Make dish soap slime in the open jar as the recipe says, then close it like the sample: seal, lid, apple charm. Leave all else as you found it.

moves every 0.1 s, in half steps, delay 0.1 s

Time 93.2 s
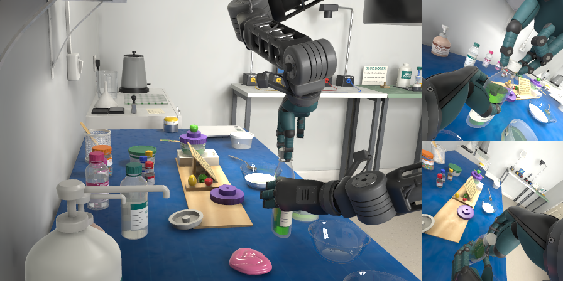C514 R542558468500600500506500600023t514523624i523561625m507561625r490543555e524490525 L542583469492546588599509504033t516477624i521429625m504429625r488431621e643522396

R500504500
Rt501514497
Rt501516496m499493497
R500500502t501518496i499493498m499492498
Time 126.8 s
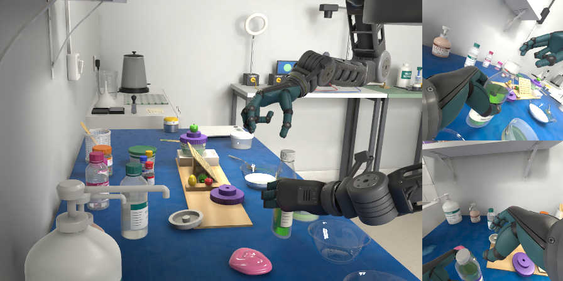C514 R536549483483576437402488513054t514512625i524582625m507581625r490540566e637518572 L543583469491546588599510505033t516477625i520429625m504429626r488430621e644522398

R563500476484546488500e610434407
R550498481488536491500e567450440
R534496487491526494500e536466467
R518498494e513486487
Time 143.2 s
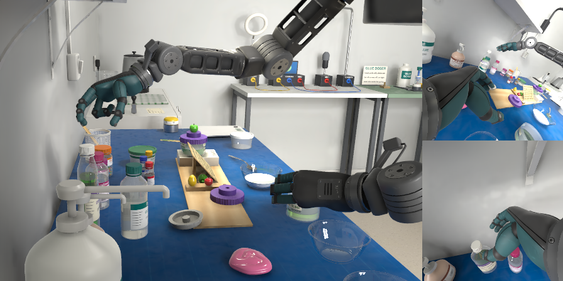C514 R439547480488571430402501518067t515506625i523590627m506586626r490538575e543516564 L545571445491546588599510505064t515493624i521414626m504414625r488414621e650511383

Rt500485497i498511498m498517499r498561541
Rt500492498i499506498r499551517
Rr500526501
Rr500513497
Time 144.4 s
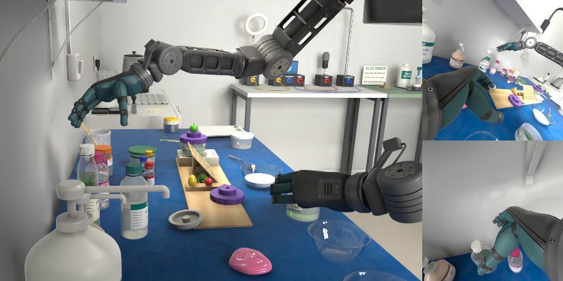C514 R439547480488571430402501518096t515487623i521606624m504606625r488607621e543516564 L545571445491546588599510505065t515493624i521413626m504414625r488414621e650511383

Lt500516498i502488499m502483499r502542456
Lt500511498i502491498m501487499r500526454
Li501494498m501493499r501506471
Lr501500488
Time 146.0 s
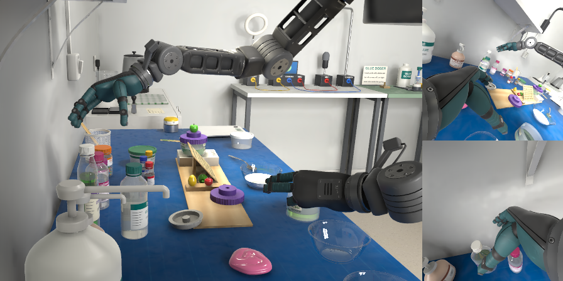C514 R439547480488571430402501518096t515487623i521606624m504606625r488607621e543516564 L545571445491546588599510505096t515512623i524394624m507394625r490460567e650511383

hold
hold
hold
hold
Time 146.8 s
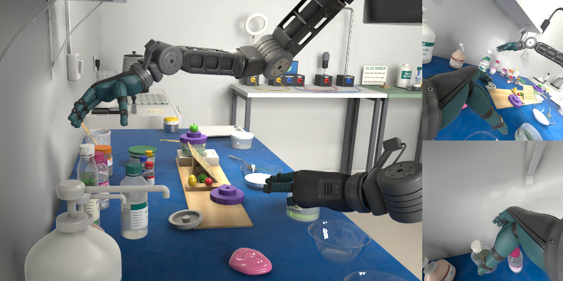C514 R439547480488571430402501518096t515487623i521606624m504606625r488607621e543516564 L545571445491546588599510505096t515512623i524394624m507394625r490460567e650511383

hold
R501500502t500503501i500498501m500499500r500498500 L502500500500502502500t500499500i500501500m500501500
R506504510497504503500t500511502i500491501m500488500r500487500 L507498506498508508500t500489501i500516501m500512500
R511508521493510504500i500492501 L515496514498514516500t500484501i500516501
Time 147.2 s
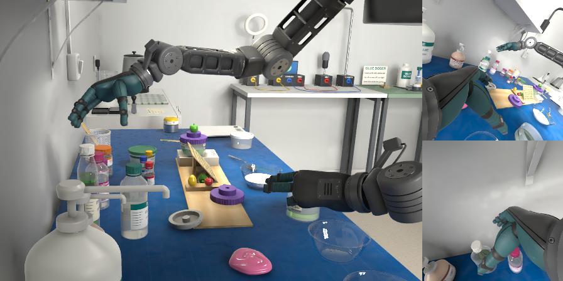C514 R439547480488571430402501518096t515488623i521605624m504606625r488606621e543516565 L545571445491546588599510505096t515512623i524395624m507394625r490460567e650511384

R519514533488516506500i500494500m500490500r500494500 L526494522498524526500t500485501i500514501m500512500
R523516542486520507500t500504500i500496500r500497500 L532492530496532534500t500487500i500512500m500512500
R527524550481524510500t500502500i500498500m500499500 L533490534495540540500t500488500i500510500m500512500
R532532555479528511500t500509501i500495501m500497500 L539488536494544544500t500494500i500504500m500511500
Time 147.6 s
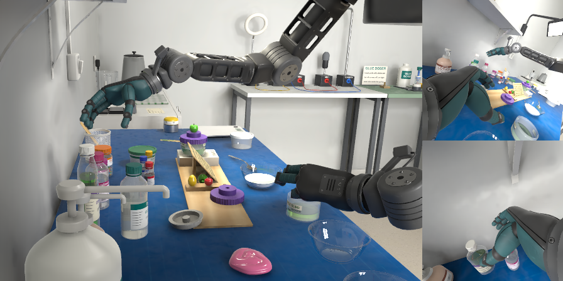C514 R443549488475563427405498530080t515499625i521595625m504593625r488595621e556524567 L551569450498547588594531485063t515492624i524416626m506412625r490460567e650515389

R535544560478530513500t500503500i500498500m500498500 L541488536495546548500t500495500i500503500m500505500
R535554562478530513500t500510501i500494501m500496500 L539488536495546548500t500499500m500501500e471514493
R533560561477530511500t500500499i500499500m500499500 L533488534495546548500t501487499i500508499m500505499r500499498
R530562556479528510500t500496499i500501499m500502500 L528486531495546548500t500495500i500503500m500504500r500500499
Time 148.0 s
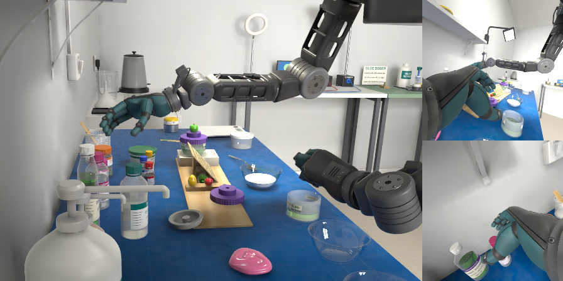C514 R448557499457550425412496548071t515505625i521591626m504591625r488593621e572531563 L559567457509551585573556459052t515487624i524420625m506419625r490460567e647517390

R528562548483526510500i500503499 L524486530495544548500t500501500i500499500m500501500
R523558540486522509500 L520488527497544549500r500500501
R516554530486518507500 L515488524497546549500
R504546519488514506500 L511488521497546549500i500499500
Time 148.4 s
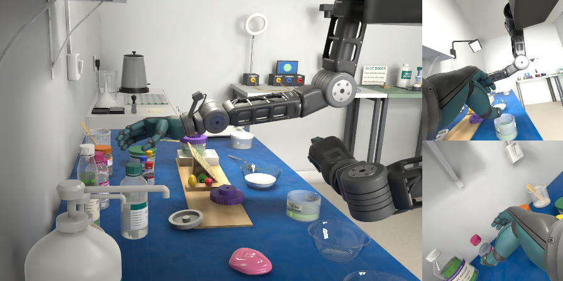C514 R454570511439536429424498565076t515502624i521593625m504593625r488593621e588535547 L565565463517559579527574439048t515484624i524422625m506421625r490460566e636521388

R493536503493510504500 L508486520499544549500
R484526488497506503500 L506486518499544547500
R480516481 L505486515499544547500
R478510480500502500500 L501488515497546547500
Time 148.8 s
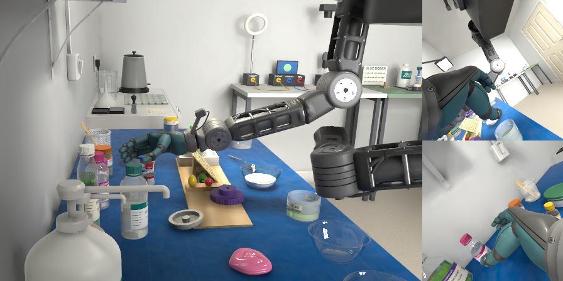C514 R452577511434531432428499570076t515501624i521593625m504593625r488593621e585534538 L567562467519566572479575437049t515485624i524421625m506421625r490460566e626523387

R486504489 L499488514497548547500
L495486511498548545500
L493486511498548543500
L492488508498550543500
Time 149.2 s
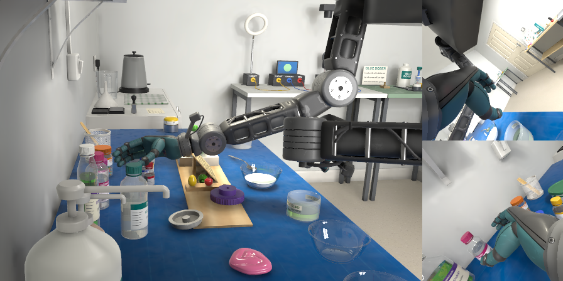C514 R450578509433531432429499570076t515501624i521593625m504593625r488593621e583533536 L566560469519574565436559451049t515485624i524421625m506421625r490460566e613525387

L486488507496552542500e428498502
L485488505495552540500e412484488
L481486504495552540500e399470474
L479486501495552538500e393458473
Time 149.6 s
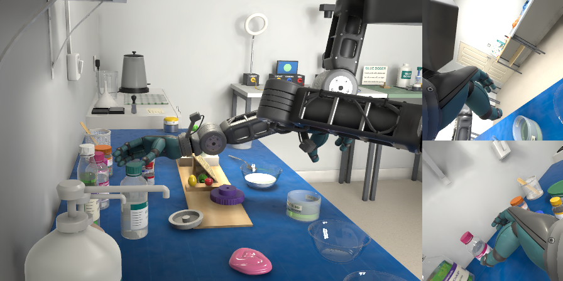C514 R450578510433531432429499570076t515501624i521593625m504593625r488593621e583533536 L564558470518581556408534480049t515485624i524421625m506421625r490460566e596522385

R500500498 L475486500494554536500e389452482
L471486499490554535500e386446494
L466486496486556532500e384440504
L461484493483556529500e384430514
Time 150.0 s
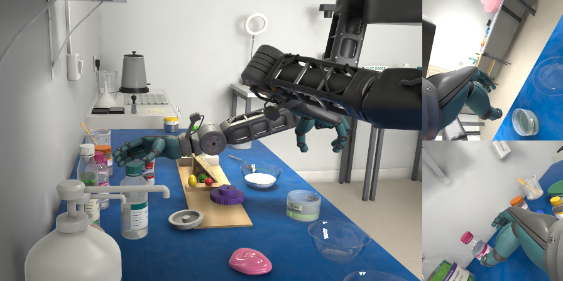C514 R450578509433531432429499570076t515501624i521593625m504593625r488593621e583533536 L558555469515588545402508517049t515485624i524421625m506421625r490460566e572511383

L455484492479556528500e385422527
L451484491478556526500e391414536
L449486490474556523500e399408546
L447486488472554522500e407402554
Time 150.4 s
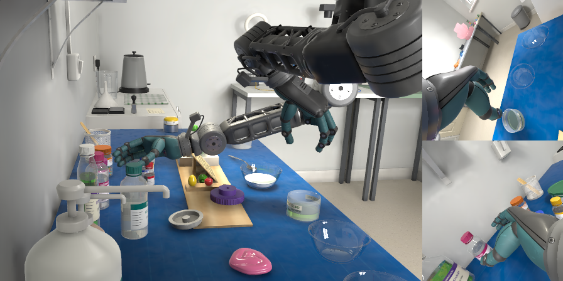C514 R450578509433531432429499570076t515501624i521593625m504593625r488593621e583533536 L548553466512596525417496556049t515485624i524421625m506421625r490460566e549493390

L450486486475550521500e423406556
L456488488477544517500e441414552
L467492490482536514500e459430546
L477494495487526511500e471444536
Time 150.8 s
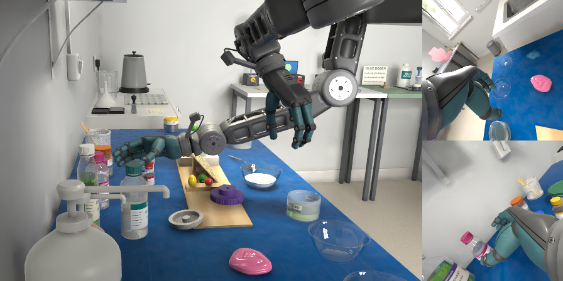C514 R450578509433531432429499570076t515501624i521593625m504593625r488593621e583533536 L538550463503600505442498581049t515485624i524421625m506421625r490460566e536476401

L486496497492514506500e485470521
Le494488507
L500500500
hold
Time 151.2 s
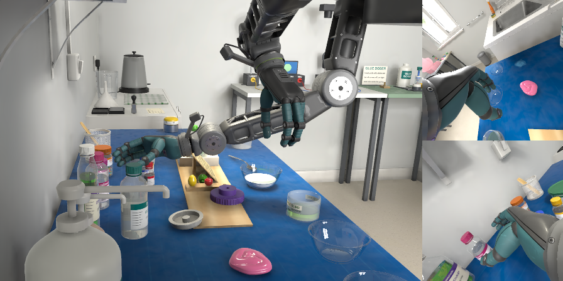C514 R450578509433531432429499570076t515501624i521593625m504593625r488593621e583533536 L535550462500600500450500586049t515485624i524421625m506421625r490460566e534471403

R498502500
R486506491
R472512477
R457516463e440482474
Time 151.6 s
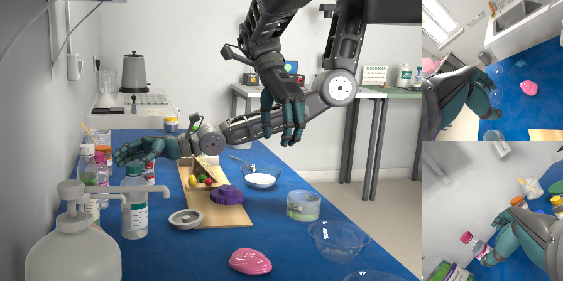C514 R449579509433531432429499570076t515501624i521593625m504593625r488593621e581533535 L535550462500600500449500586049t515485624i524421625m506421625r490460566e534471403

R451522456e424474474
R451522456e421470478
R458518459e426470481
R470514468e441474488
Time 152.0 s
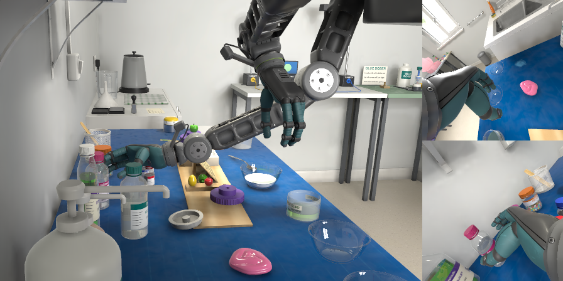C514 R438584499433530432428499570076t515501624i521593625m504593625r488593621e563527529 L535550462500600500449500586049t515485624i524421625m506421625r490460566e534472403

R480510479e456478494
R490506491e476486498
hold
hold
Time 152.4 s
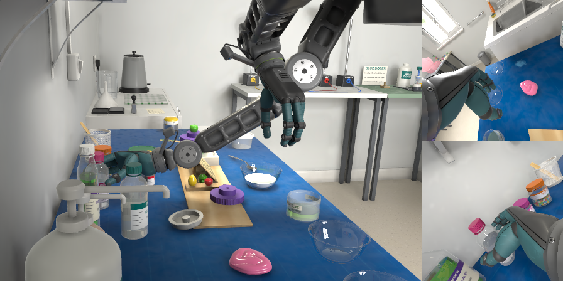C514 R435585495433531432428499570076t515501624i521593625m504593625r488593621e557524528 L535550462500600500449500586049t515485624i524421625m506421625r490460566e534471403

hold
Rt500506500i500494500m500495500r500494500
hold
Rt500506500i500494500m500495500r500494500
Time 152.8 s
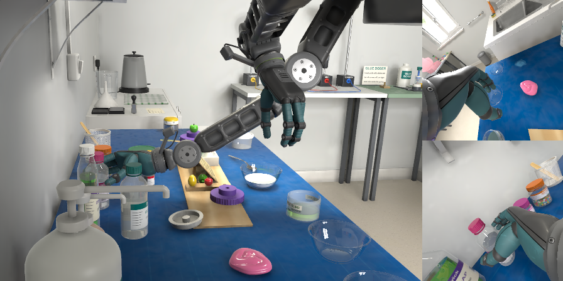C514 R435585495433531432428499570071t515504624i521590625m504590625r488590621e557524528 L535550462500600500449500586049t515485624i524421625m506421625r490460566e534471403

Rt500505500i500494500m500495500r500495500
Rt500505500i500494500m500495500r500495500
Rt500505500i500495500m500495500r500495500
Rt500505500i500495500m500495500r500495500
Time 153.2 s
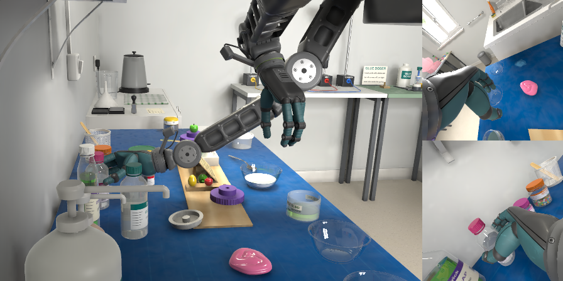C514 R435585495433531432428499570057t515511624i521582625m504584625r488584621e557524528 L535550462500600500449500586049t515485624i524421625m506421625r490460566e534471403

Rt500504500i500495500m500495500r500495500
Rt500504500i500495500m500495500r500495500
Rt500499500i500499500m500495500r500495500
Rm500495500r500495500
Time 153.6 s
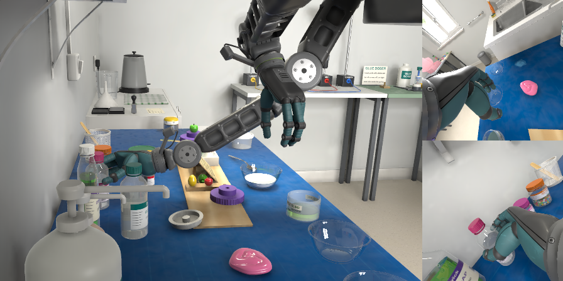C514 R435585495433531432428499570049t515514624i521578625m504579625r488578621e557524528 L535550462500600500449500586049t515485624i524421625m506421625r490460566e534471403

Rt500501500i500499500m500500499r500496500
Rt501516498i500492499m500498499
Rt502528494i499485497m500494498r500497500
Rt503536491i499481496m500490498r500495499
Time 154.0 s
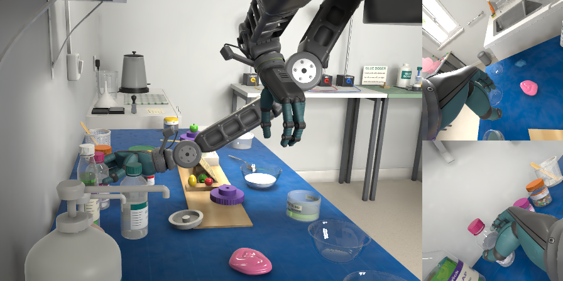C514 R435585495433531432428499570047t515515624i521577625m504577625r488574622e557524528 L535550462500600500449500586049t515485624i524421625m506421625r490460566e534471403

Rt502533492r500494499
Rt502534491i500479495m500488497
Rr501494499
Rm501489497
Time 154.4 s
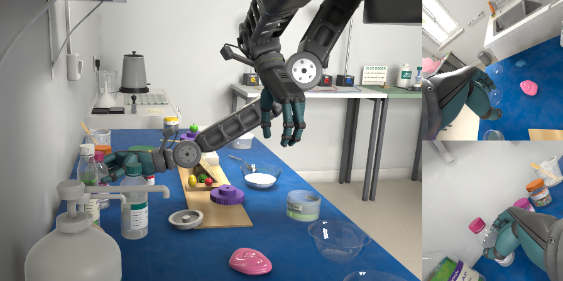C514 R435585495433531432428499570044t516517624i521576625m504575625r487573622e557524528 L535550462500600500449500586049t515485624i524421625m506421625r490460566e534471403

Rt501534490
hold
hold
Re500502510
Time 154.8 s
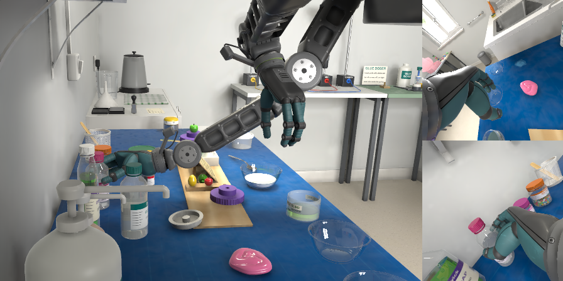C514 R435585495433531432428499570044t516516624i521576625m504575625r488573622e557524528 L535550462500600500449500586049t515485624i524421625m506421625r490460566e534471403

hold
Re498504518
R500500500e497504520
Re497504520
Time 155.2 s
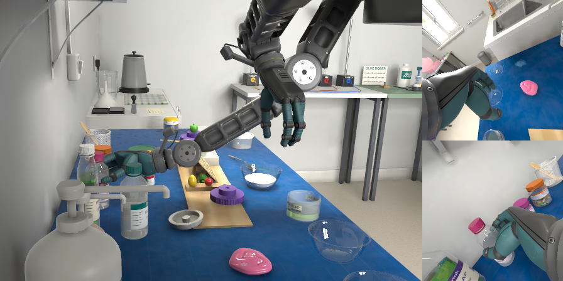C514 R435585495433531432428499570044t516516624i521576625m504575625r488573622e556524532 L535550462500600500449500586049t515485624i524421625m506421625r490460566e534471403

Re496502518
Re495500519
R500500502e494500519
Re494500519
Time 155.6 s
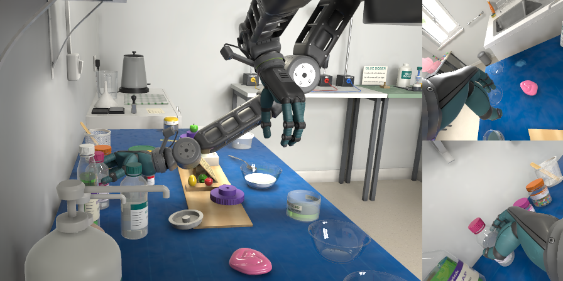C514 R435585495434531432428499570044t516516624i521576625m504575625r488573622e555524535 L535550462500600500449500586049t515485624i524421625m506421625r490460566e534471403

Re494500519
R500500502500502500500e491498521
Re489496522
Re489496522 L500500500
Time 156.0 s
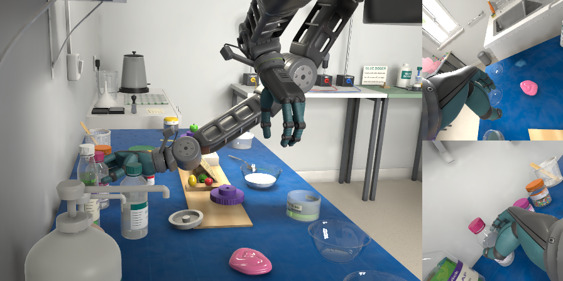C514 R435585495433531432429499570044t516516624i521576625m504575625r488573622e554524540 L535550462500600500449500586049t515485624i524421625m506421625r490460566e534471403

Re487494520
Re487494520
R500500502e485492521
Re483490521
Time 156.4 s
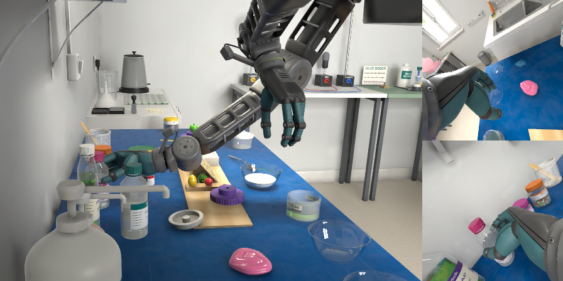C514 R435585495433531432429500570044t516516624i521576625m504575625r488573622e552523543 L535550462500600500449500586049t515485624i524421625m506421625r490460566e534471403

Re481488518
Re484488517
R502486500
R509468498
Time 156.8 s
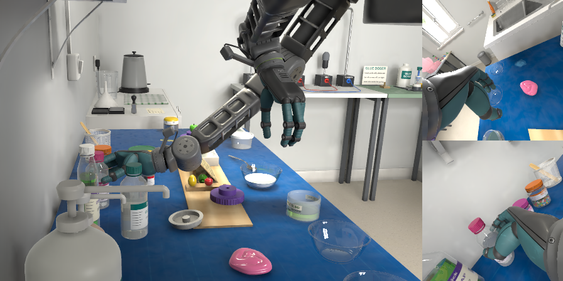C514 R435585495433531432429500570044t516516624i521576625m504575625r488573622e548522548 L535550462500600500449500586049t515485624i524421625m506421625r490460566e534472403

R531462489504496499500e543524553
R558462479507492497500e562530553
R587468471509488498500
R604472467511486498500
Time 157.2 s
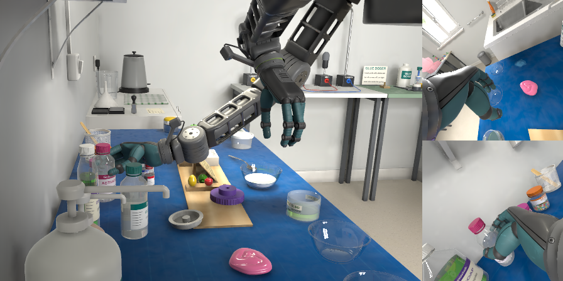C514 R441578493435533431427499568044t516516624i521576625m504575625r488573622e556526556 L535550462500600500449500586049t515485624i524421625m506421625r490460566e534472403

R613478465513480499500
R613480463511476498500t500534490r500494499
R615484463507474497500
R616488461505470497500e537492560
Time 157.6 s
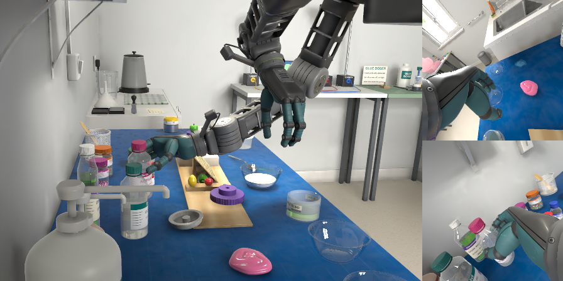C514 R467574485447541426417495556044t515516624i521575625m504575625r488573622e574530570 L535550462500600500449500586049t515485624i524421625m506421625r490460566e534471403

R616492461503466495500
R613496465501462494500
R613500465499456494500
R613506465495452495500
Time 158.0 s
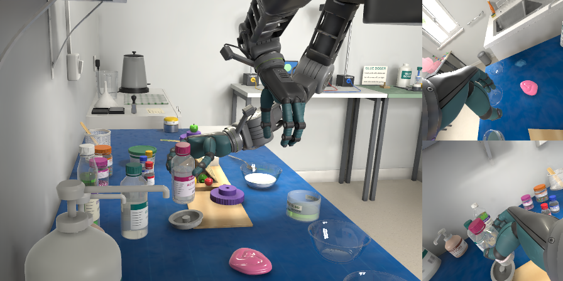C514 R493572477468544416406497534044t514516624i521575625m504575625r488573622e579526582 L535550462500600500449500586049t515485624i524421625m506421625r490460566e534471403

R611510464491452496500
R611514462489452495500
R610516460486452497500
R601520462484454498500e631534432 L500502500
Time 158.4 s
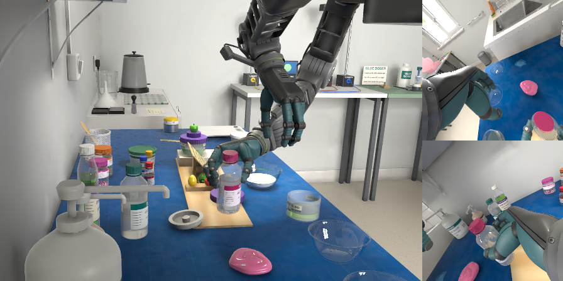C514 R518574469500539408400500500044t514516624i521575625m504575625r488573622e588526584 L535550462500600500449500586049t515485624i524421625m506421625r490460566e534471403

R589534471488464497500e621528419 L502512499
R566534480490474500500t503534490 L502522499
R533534491494484501500 L498528501
R511530496 L498528501
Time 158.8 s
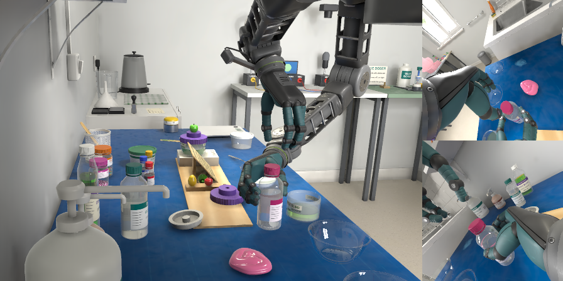C514 R535581463522532408403500476044t514516624i521575625m504575625r488573622e606531570 L536553462500600500449500586049t515485624i524421625m506421625r490460566e535473404

R502518499 L500520500
hold
hold
hold
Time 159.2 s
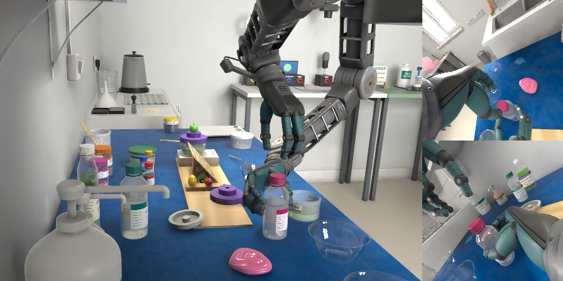C514 R535584463523531408403499475044t515516624i521575625m504575625r488573622e607531568 L535556462500600500449500586049t515485624i524421625m506421625r490460566e535475405

hold
R500502500
R498506500
R498508500
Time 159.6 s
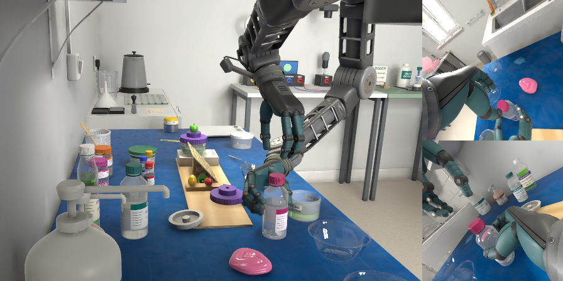C514 R535584463523531408403499475044t515516624i521575625m504575625r488573622e607531568 L535556462500600500449500586049t515485624i524421625m506421625r490460566e535475405

R500506500
R500500500
hold
hold
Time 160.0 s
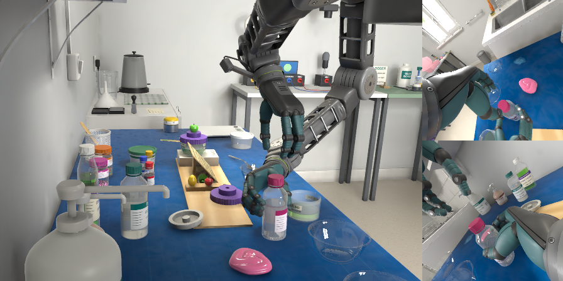C514 R535585463523531408403499475044t516516624i521575625m505575625r488573622e607531568 L535556462500600500449500586049t515485624i524421625m506421625r490460566e535475405

hold
hold
hold
R504502501500500502500 L500506500t500499500
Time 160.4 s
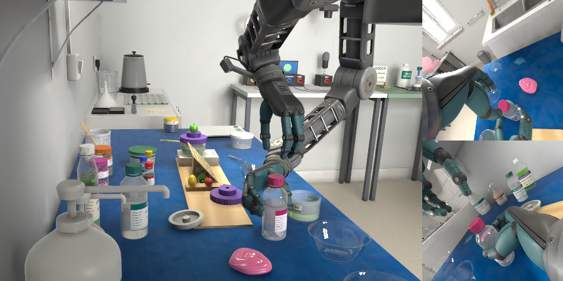C514 R535585463523531408403499475044t516516624i521575625m504575625r488573622e607531568 L535556462500600500449500586049t515485624i524421625m506421625r490460566e535475405

R504506501499500504500 L500512500t500492500i500503500m500503500r500500499
R504510501499500506500 L500516500t500499500i500501500m500501500r500501500
R501510502499500506500 L498516500t501490499i500505500m500505499r500500499
R503510503 L499516498t500502500i500501500m500501500r500500501
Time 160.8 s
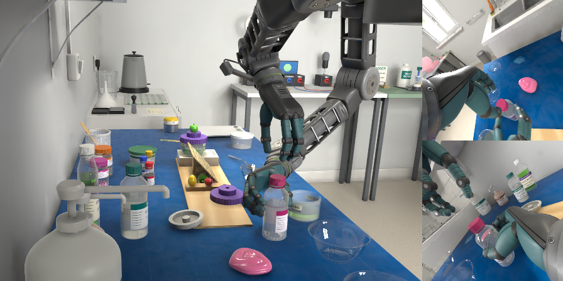C514 R535585463522531407403496475044t517516624i522575625m505575625r488572622e609532565 L535558462500600500449500586044t515481624i524423625m506422625r490460566e535476405

L500514498
Rt498534490i499480496r500494498 L500508500i500498500
Li500499500
hold
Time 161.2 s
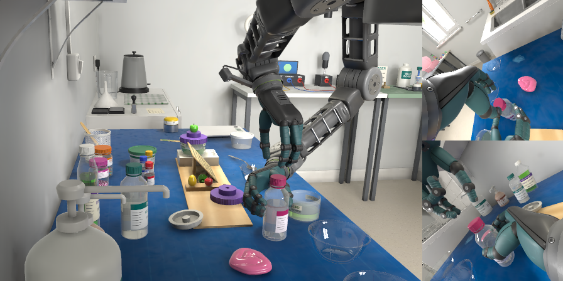C514 R535585463522530407403494475044t518516624i522575625m505575625r488572621e609532564 L535561462500600500449500586044t515482624i524423625m506424625r490460567e535477406

Lr500500499
L500502500
L504514501
Rt497535490r501495499 L509530504
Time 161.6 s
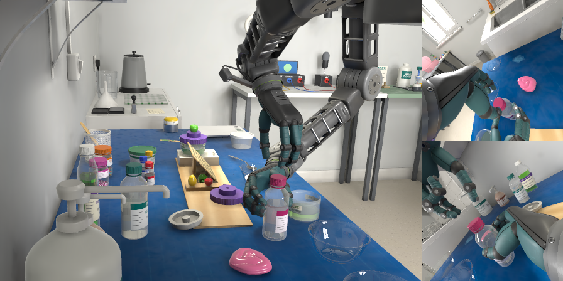C514 R535585463522530407403494475044t518516624i522575625m505575625r488572621e609532564 L535561462500600500449500586044t515483624i524423625m506424625r490460566e535478406

L511542505
L507544504
L504536501
L502526500
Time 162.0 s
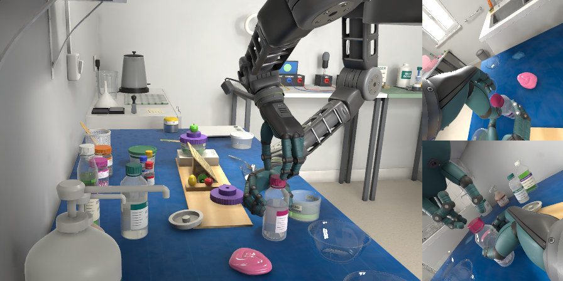C514 R535585463522530407403494475044t517516624i522575625m505575625r488572621e609532564 L537570462500600500449500586044t515483624i524423625m506424625r490460566e537482408

hold
Rt496534490 L500504500
hold
hold
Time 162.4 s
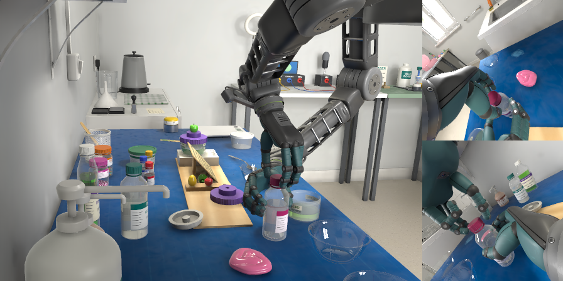C514 R535585463522530407403495475044t517516624i522575625m505575625r488572621e609532564 L537572462500600500449500586044t515483624i524423625m506424625r490460566e537483408

Lt500495500i500505500m500505500
hold
Lt500495500i500505500m500505500
Lt500496500i500505500m500505500
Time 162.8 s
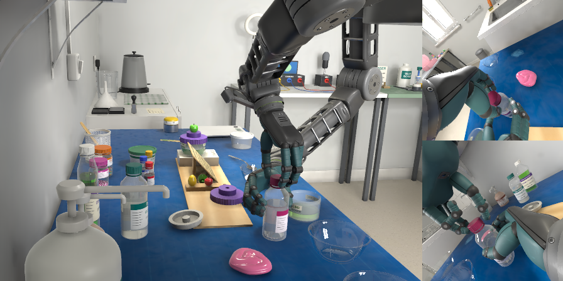C514 R535585463522530407403495475044t517516624i522575625m505575625r488572621e609532564 L537572462500600500449500586036t515479624i524428625m506428625r490460566e537483408

Lt500496500i500505500m500499500
Rt495534490 Lt500496500i500505500m500499500
Lt500496500i500499500
Lt500496500i500499500
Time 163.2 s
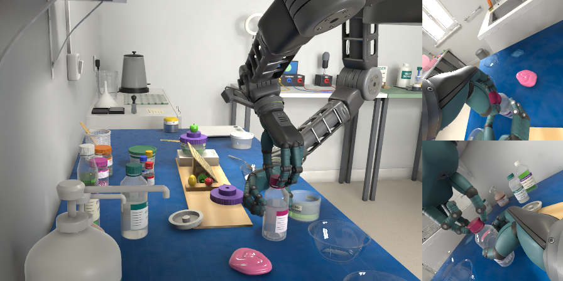C514 R535585463522530407403495475044t517516624i522575625m505575625r488572621e609532564 L537572462500600500449500586030t515474624i524431626m506428625r490460566e537483408

Lt500495500
Lt500495500
Lt500497499i500503499m500502499
Lt500493498i499506499m500505499r500500498
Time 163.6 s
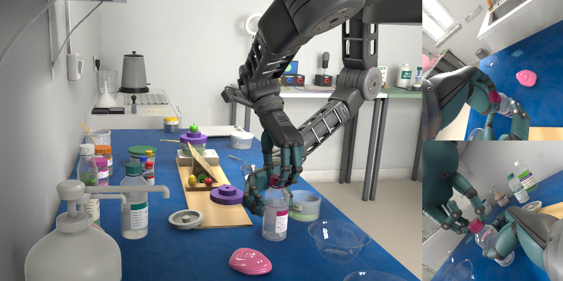C514 R535585463522530407403495475044t517516624i522575625m505575625r488572621e609532564 L537572462500600500449500586028t515471625i524429626m506427625r490460566e537483408

Lt501489496i499508498m500507498r500500497
Lr500500497
Lt501488496i499508498r500500497
Lt501488497r500500497
